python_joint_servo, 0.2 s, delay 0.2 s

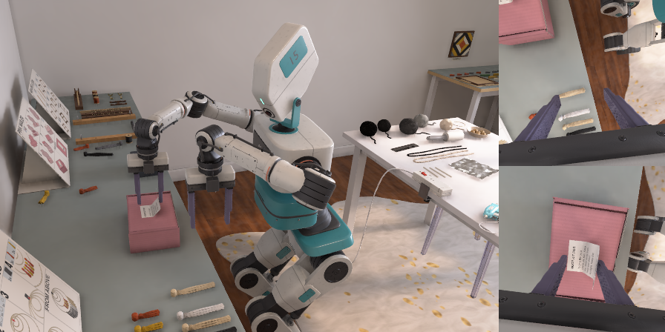R joints 111 3 -104 60 -67 90 -35, 534 -3 126, 2 0 -100, -100 0 -2, 60. L joints 140 56 -115 110 121 -98 -41, 381 276 202, 0 0 -100, -100 0 0, 88. Torso joints 194. Base. Camera 577 1277 907, -26 -85 -46, -96 27 4
right.servo_j([1.937, 0.052, -1.807, 1.052, -1.164, 1.563, -0.611])
right.gripper.move(0.060)
left.servo_j([2.452, 0.984, -2.013, 1.915, 2.105, -1.717, -0.711])
left.gripper.move(0.088)
torso.move(0.194)
base.move(0.000, 0.000, 0.000)

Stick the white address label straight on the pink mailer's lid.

right.servo_j([1.954, 0.060, -1.827, 1.078, -1.142, 1.548, -0.602])
right.gripper.move(0.045)
left.servo_j([2.450, 0.985, -2.014, 1.916, 2.104, -1.715, -0.711])
torso.move(0.195)
